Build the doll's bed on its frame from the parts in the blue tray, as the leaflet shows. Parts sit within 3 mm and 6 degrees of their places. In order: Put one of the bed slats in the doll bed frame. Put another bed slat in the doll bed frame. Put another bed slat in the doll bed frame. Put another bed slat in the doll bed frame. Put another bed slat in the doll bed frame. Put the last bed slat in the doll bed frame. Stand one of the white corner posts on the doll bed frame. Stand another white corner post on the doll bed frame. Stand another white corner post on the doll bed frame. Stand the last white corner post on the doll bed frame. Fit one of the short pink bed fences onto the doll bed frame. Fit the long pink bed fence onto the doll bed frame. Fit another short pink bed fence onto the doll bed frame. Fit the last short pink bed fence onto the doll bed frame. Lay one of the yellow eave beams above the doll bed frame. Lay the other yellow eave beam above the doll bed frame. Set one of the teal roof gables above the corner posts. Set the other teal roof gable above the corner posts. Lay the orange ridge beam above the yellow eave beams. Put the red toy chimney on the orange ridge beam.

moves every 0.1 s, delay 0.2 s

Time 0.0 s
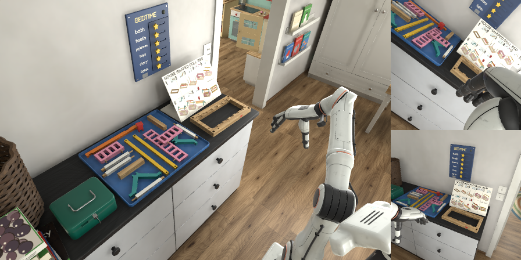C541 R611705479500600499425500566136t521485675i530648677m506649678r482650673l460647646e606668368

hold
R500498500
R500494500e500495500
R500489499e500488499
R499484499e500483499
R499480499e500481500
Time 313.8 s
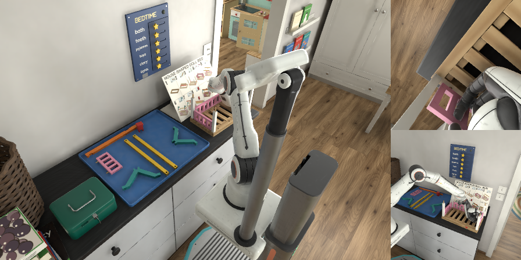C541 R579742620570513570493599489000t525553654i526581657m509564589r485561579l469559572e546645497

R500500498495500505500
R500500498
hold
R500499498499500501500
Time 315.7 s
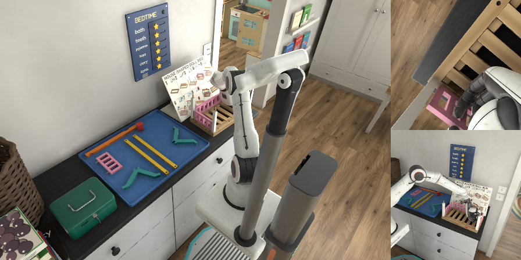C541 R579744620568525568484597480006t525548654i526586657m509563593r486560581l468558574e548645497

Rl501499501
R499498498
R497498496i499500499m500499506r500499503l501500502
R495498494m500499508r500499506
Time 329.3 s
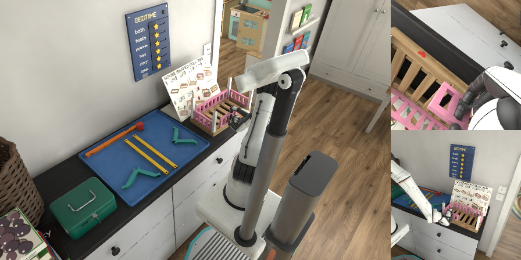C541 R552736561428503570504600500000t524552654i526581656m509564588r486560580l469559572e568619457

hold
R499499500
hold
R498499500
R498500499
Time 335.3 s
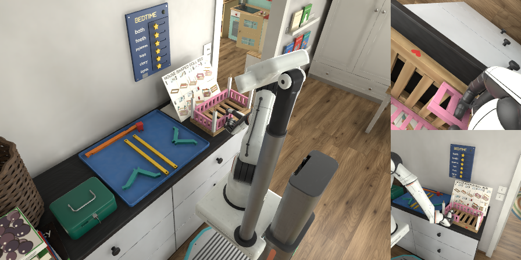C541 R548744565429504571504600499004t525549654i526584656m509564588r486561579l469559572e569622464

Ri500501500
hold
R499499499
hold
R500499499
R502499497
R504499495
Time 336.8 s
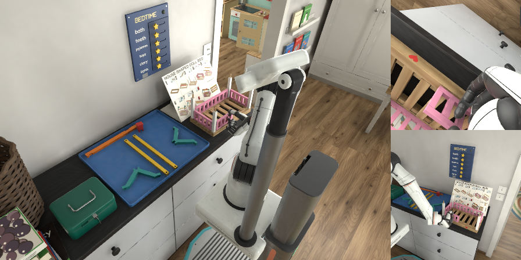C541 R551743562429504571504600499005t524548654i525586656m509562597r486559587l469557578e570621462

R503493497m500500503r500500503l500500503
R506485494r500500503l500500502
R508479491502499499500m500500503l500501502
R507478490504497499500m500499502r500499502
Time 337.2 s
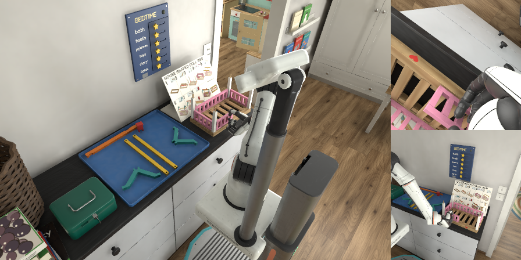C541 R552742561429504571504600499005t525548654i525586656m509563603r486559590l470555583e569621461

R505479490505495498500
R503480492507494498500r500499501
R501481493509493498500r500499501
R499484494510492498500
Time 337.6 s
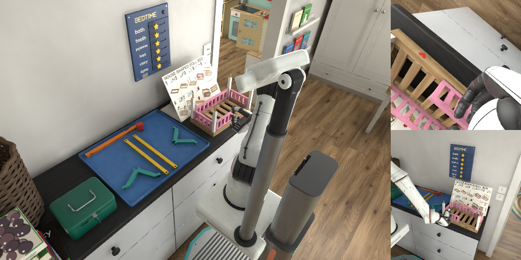C541 R554732557426502567507600505005t525548654i525586656m509562605r486558593l469555584e567617452

R498486496509492498500
R497487497509492498500
R495488498509492498500
R494489498510492498500
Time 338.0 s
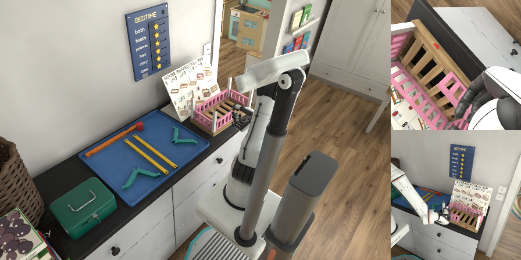C541 R554725554419496559509598519005t525548654i525586656m509562605r486557594l469556584e567617449

R494490499510492498500
R494491500509492499500
R493492501509492499500
R493492501509492499500
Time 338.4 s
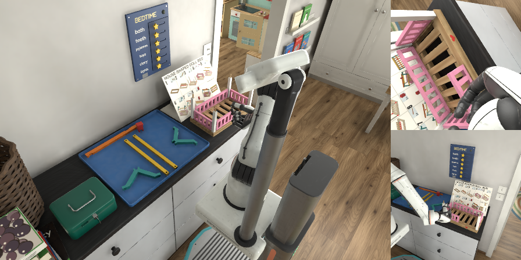C541 R551720553413492548509594533005t525548654i525586656m509562605r486557594l469556584e568617450

R492493502509492499500
R492494502509493499500
R492494503509493499500
R492494502509493499500
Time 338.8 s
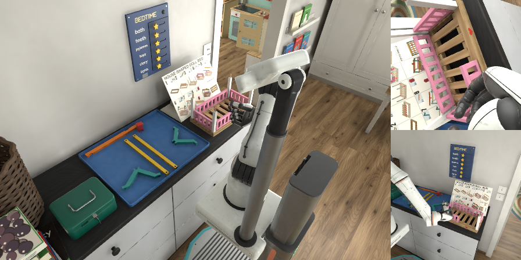C541 R547717553407488535506588547005t525548654i525586656m509562605r486557594l469556584e570618453

R491494503509493499500
R491495503509492498500
R491496503509493498500
R491496503510493499500
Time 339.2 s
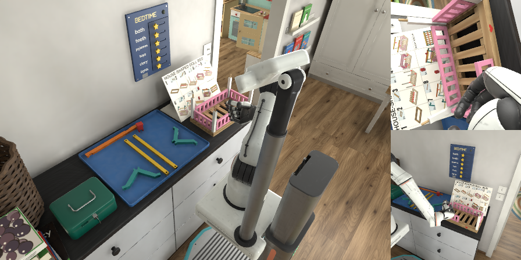C541 R544714554404486523502581559005t525548654i525586656m509562605r486557594l469556584e572620458

R490496503510493499500
R489495504510493499500
R487495504513491499500
R484495505516488498500
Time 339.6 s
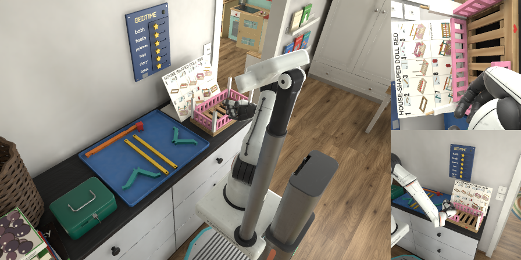C541 R540713555402486510497571570005t525548654i525586656m509562605r486557594l469556584e573622463

R480495504518487497500
R477495504520486497500
R478496502520487497500
R481496501517489498500
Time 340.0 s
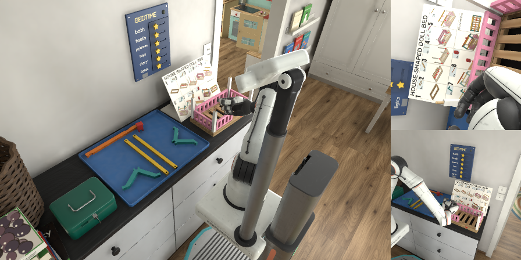C541 R532711556401489489485552584005t525548654i525586656m509562605r486557594l469556584e574625470

R486496499513491498500
R489497499510493499500
R493498499506497500500
hold
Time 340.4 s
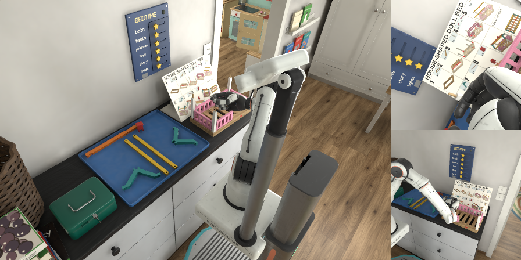C541 R524710556404498471472532591005t525548654i525586656m509562605r486557594l469556584e573629477

R500500499500500500500
hold
hold
Rt500497503i499504505m499500503
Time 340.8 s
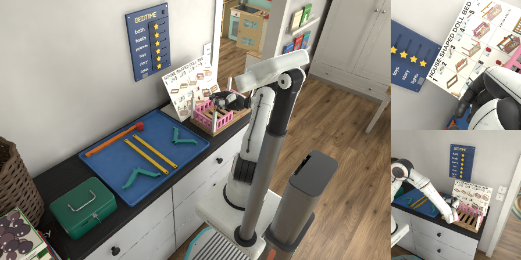C541 R523710556405499469470529591005t525548654i525586656m509562605r486557594l469556584e572630478

Rt500485514i499519516m499500519
Rt500466522i501540522m497523552
Rt500450517i507551513m499568565
Rt499461507i507534503m501581545
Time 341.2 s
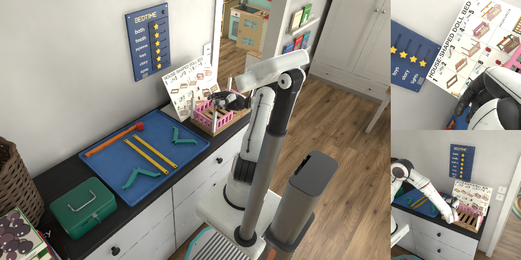C541 R523710556405499469470529591022t525537665i524601670m508561620r486557594l469556584e573630478

Rt497475499i507514499m503550516
Rt497488497i504507498m502525500
Rm501510500
hold
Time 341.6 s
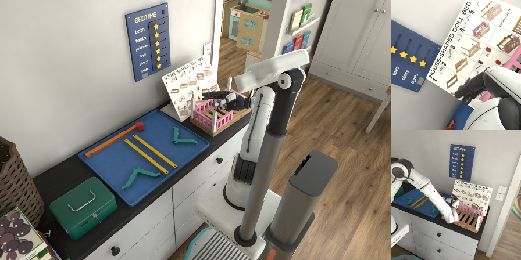C541 R523710556405499469470529591132t522489677i533645678m509640679r486557594l469556584e573630478

Rm500502500
Ri500506498
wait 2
R494498498505497499500t500510502i500498500m500496500
R487497497511493497500t500516502i500492500m500490500
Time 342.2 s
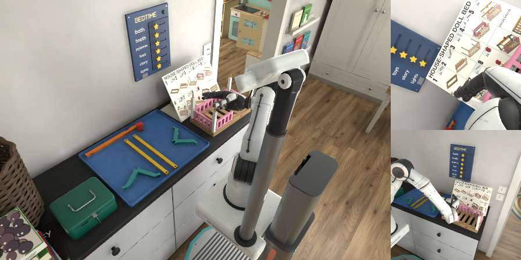C541 R524710556405499469470529591136t521484675i533644678m509649678r486557594l469556584e573630478

R479497495516488496500t500516501i501492499m500488500
R475497493519485495500t500511500m500488500
R473497490521484494500t500510500i500493499m500488500
R473498488522483494500t500512500i500489500m500488500
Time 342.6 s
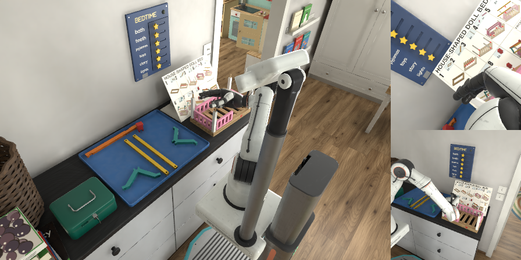C541 R519709554409507460462517591117t521500677i533636679m509639678r486557594l469556584e571631480

R471500486523482494500t500511500i500488500m500488500
R471502484522482494500t500509500i500488500m500488500
R471503483521482494500t500509500i500488500m500488500
R470506482521481494500t500509500i500488500m500488500
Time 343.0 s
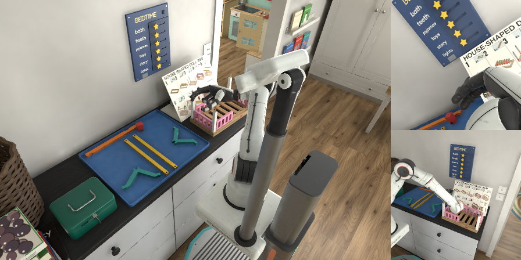C541 R507710549423532444440493579089t521514677i534624678m509624678r486557594l469556584e565631482

R470509481520481495500t500508500i500488500m500488500
R468512479520480495500t500509500i500488500m500488500
R467515478520479495500t500509500i500488500m500488500
R467516478519480496500t500510500i500488500m500488500
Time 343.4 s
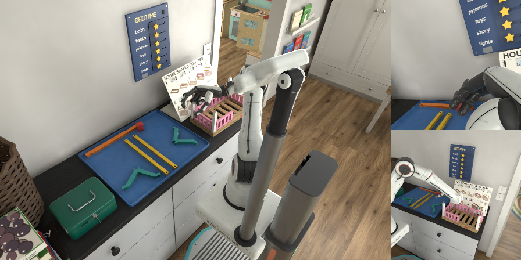C541 R496715541444556439419477554062t521525677i534608678m509608678r486557594l469556584e558630481

R464519477519479497500t500511500i500489500m500494500
R464520477518479498500t500510500i500494500m500494500
R464520476518478498500t500505500i500497500m500496500
R465519476518478498500t500501499i500498499m500499499
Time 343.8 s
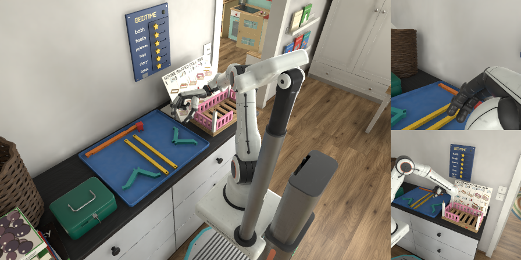C541 R482724532467577445406472518035t521537677i534592678m509593678r486557594l469556584e548630480

R465518476518478499500t500506498i500496499m500497499r500500498l501500499
R466516477518478500500t500502500i500499500m500499500r500501500l501500500
R469514478518478500500i500501501r500500501
R470513478518478499500r500500501l500500501
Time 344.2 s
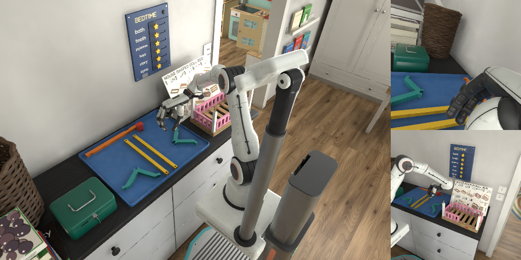C541 R467734522487591460406476477025t522543676i534588677m509590677r486557593l470556584e537631479

R472513479518479499500i500501500
R473514479517480500500
R479519482514483500500
R485523486510488500500
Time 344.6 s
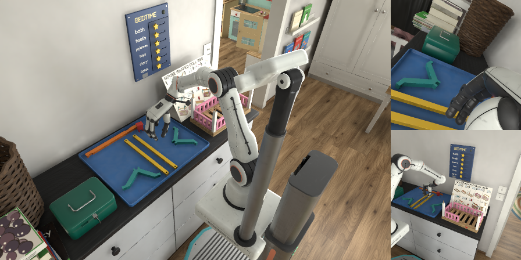C541 R455741514498599484419489442024t521544677i534589678m509589678r486557594l470556585e528631473

R492522492505494501500
R498517497502498501500
R501508499
R501501500500500501500
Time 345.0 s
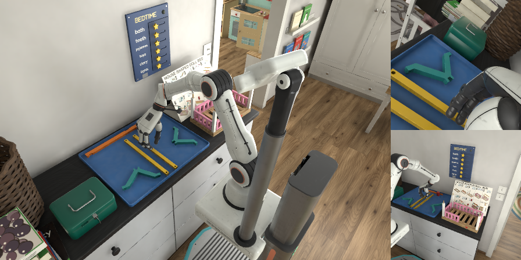C541 R447750509501600499432500426024t521544677i534589678m509589678r486557594l470556585e522632471

hold
hold
hold
hold
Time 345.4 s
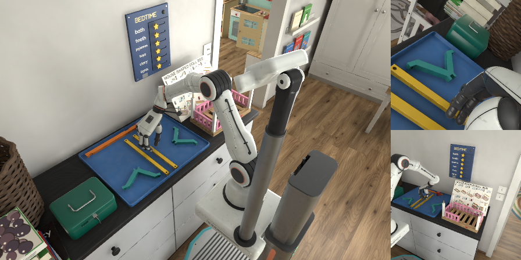C541 R447752509500600500433500426024t521544677i534589678m509589678r486557594l470556585e521632471

R502500500
hold
R502499500
hold
hold
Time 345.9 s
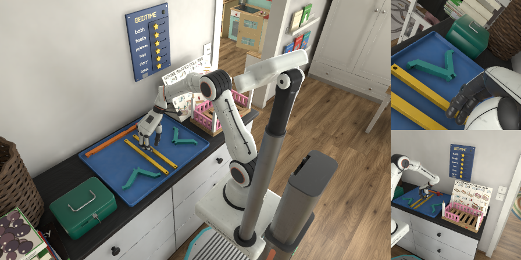C541 R448753509500600500433500426024t521544677i534589678m509589678r486557594l470556585e521633472

hold
R501508499
R502516499
R502518499
R501514500
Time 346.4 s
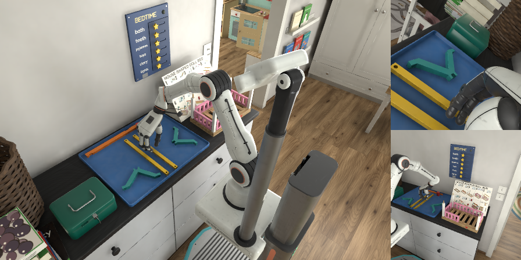C541 R448755509500600500433500426024t521544677i534589678m509589678r486557594l470556585e521633472

R501508499
hold
hold
hold
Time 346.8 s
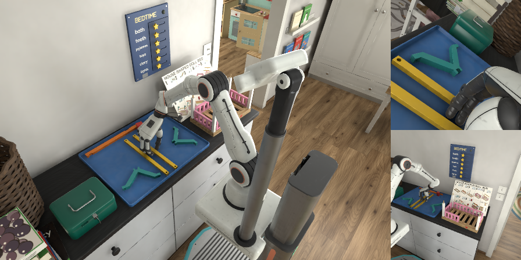C541 R448760509500600500433500426024t522544677i534589678m509589678r486557594l470556585e519635474

Rt500506500i500495500m500495500
hold
Rt500506500i500495500m500495500
Rt500501500i500495500m500499500
Rt500507498i499497499m500497499r500500499
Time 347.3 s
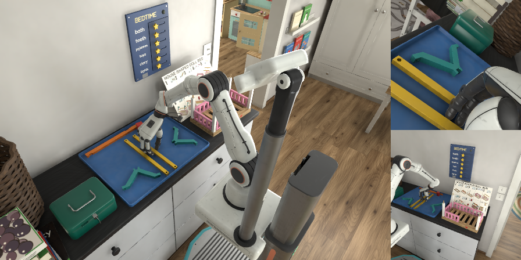C541 R448760509500600500433500426017t522547677i534585678m509585678r486557594l470556585e519635474

R501500500t501519494i498492497m499492496r500500496l501501497
Rt503530489i497488495m499487494l501501496
Rt503531488i498486495m499486494r500500496
Ri498485494m499485493r500500496l501501496
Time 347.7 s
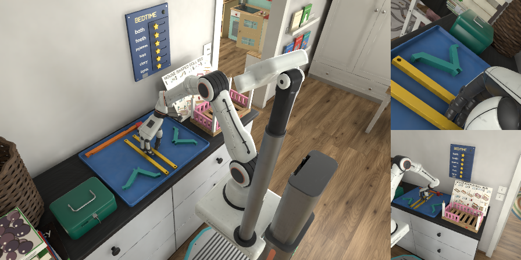C541 R448760509500600500433500426014t521549677i533584678m509584678r486557592l470556584e519635474

Rr500500496
Rr500501496l500501497
Ri497485495r500501496l500500497
Rr500501496l500501497
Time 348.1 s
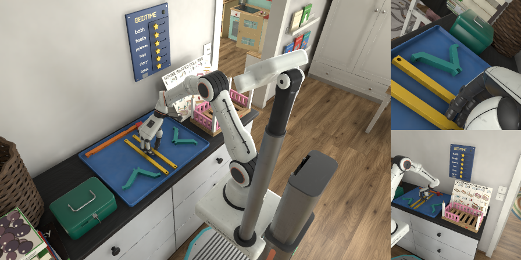C541 R448760509500600500433500426012t521550676i534583678m508584678r486557587l470557578e519635474

R501495500
R501487500r499501497l500501497
R501481500
R501478499r499502498l500501498
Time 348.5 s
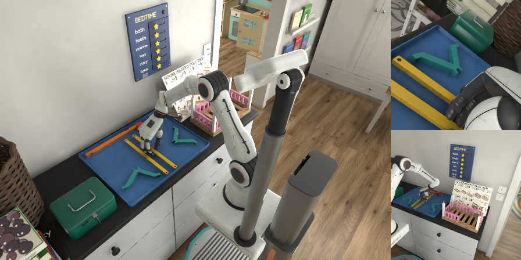C541 R448760509500600500433500426012t521550676i533584678m508584678r486558582l470558575e520635474

R500480499
R501484499
R501490500r500502499
hold
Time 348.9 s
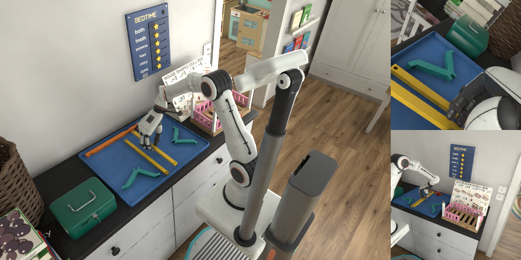C541 R448751509500600500433500426012t521550676i533584678m508584678r486560580l469560572e522632471

hold
hold
R506488503500502500500
R513477508500505500500
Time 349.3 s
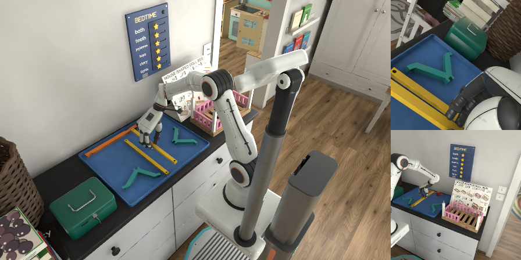C541 R448749510500600500433500426012t521550676i533584678m508584678r486561579l469560572e523631470

R524470518500509501500
R534469526500513501500
R539466530501515501500
R540464531502516501500
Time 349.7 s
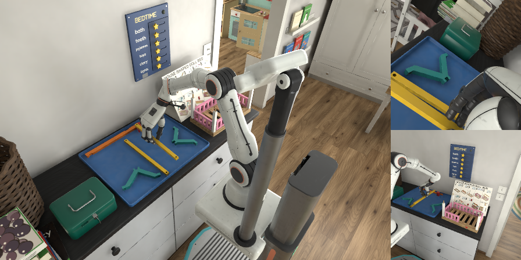C541 R453741514499600500427500431012t521550676i533584678m508584678r486561579l469560572e528628468

R542462532503517501500
R542463531503517501500
R543465530503517501500
R544467529503517501500
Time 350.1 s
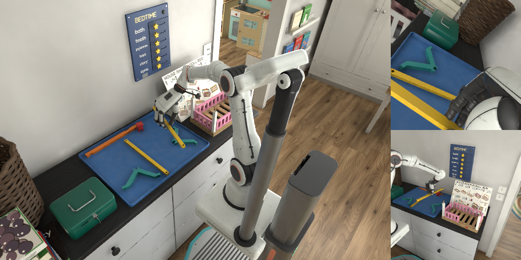C541 R470726527496600503413498451012t521550676i533584678m508584678r486561579l469560572e541621462

R547470528502519500500
R550472529502520500500
R551476528501521500500
R553479528500522500500
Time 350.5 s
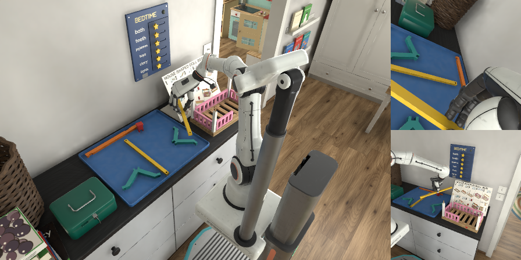C541 R489712541495600507403497476012t521550676i533584678m508584678r486561579l469560572e550618455

R554483526500522499500
R556486526499522499500
R556490526498523499500
R558493526497524499500
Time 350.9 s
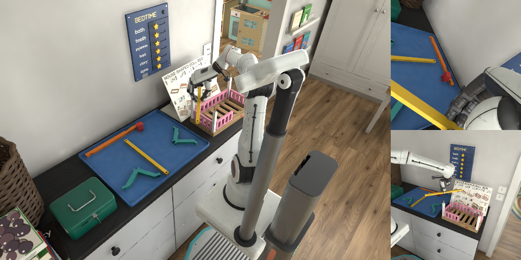C541 R512703553497600508400496508012t521550676i533584678m508584678r486561579l469560572e555616450

R556495525497523499500
R557495525497524499500
R556496524497523500500
R552498522498521500500
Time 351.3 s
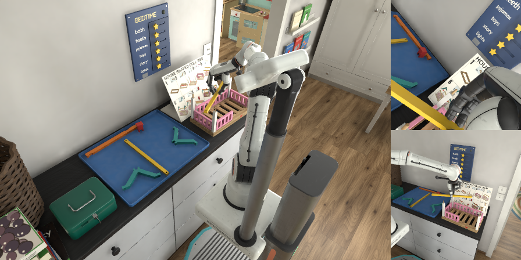C541 R536700564498600504410497542012t521550676i533584678m508584678r486561579l469560572e559617452

R539508517500516499500
R524518511501511499500
R511521505
R503518501
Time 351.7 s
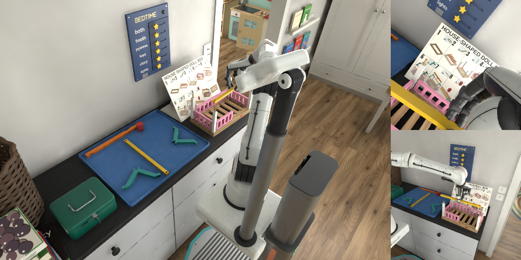C541 R558700574497600500427498568012t521550676i533584678m508584678r486561579l469560572e563618456

R499510499501500499500
hold
R499499499
hold
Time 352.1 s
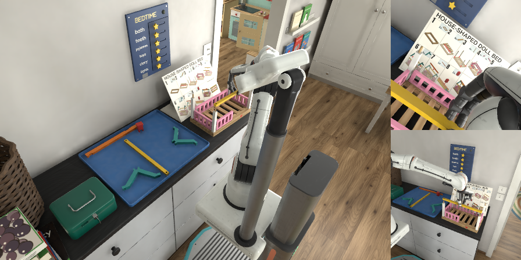C541 R561707575498600501430498571012t521550676i533584678m508584678r486561579l469560572e564619458

hold
hold
R499499499t503529489i497484494
R498499498
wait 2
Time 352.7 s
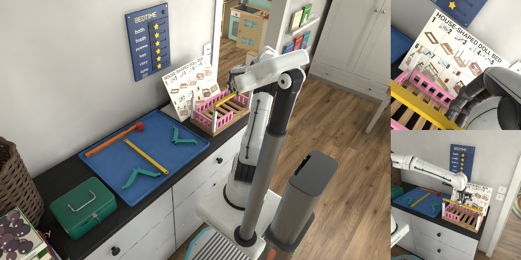C541 R561707575498600501430498571012t521550676i533584678m508584678r486561579l469560572e564619458

hold
R500500499501500499500
R500501499502499499500
hold
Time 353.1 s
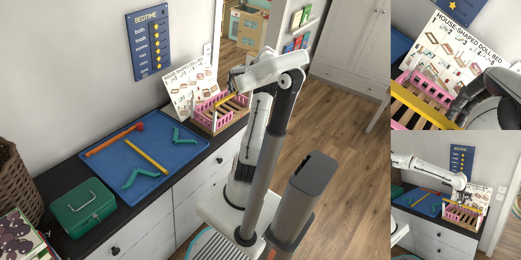C541 R561707575498600501430498571012t521550676i533584678m508583677r486561579l469560572e564619458

R500500499501500500500
hold
hold
R499499499
